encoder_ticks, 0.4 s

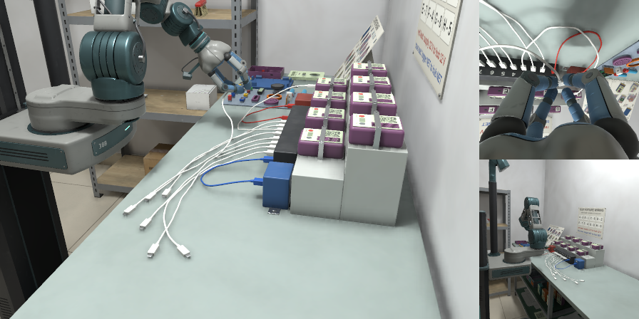R joints -1 -96 20 125 46 19 13, 410 366 934, 66 20 -73, 28 83 48, 15, tips 0 -14 155, 21 0 157, 0 20 160, -17 0 160. Torso joints 571. Base. Camera 743 -795 1276, -26 86 -44, 96 28 -1
2031,955,2270,3467,2569,2269,2196,15,0,-14,155,21,0,157,0,20,160,-17,0,160,571,0,0,2048

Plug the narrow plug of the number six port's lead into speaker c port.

2031,955,2270,3467,2569,2269,2196,23,0,1,147,-9,0,138,0,45,165,-42,0,166,571,0,0,2048
